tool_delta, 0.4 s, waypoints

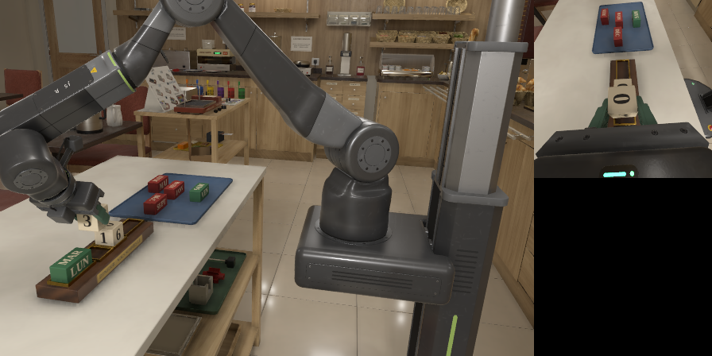R -345 349 796, 12 70 70, 99 0 -16, 43. Base. Camera 464, 1 31 95, 100 -2 0

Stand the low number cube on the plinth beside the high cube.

R489499500498499502490 B500500500
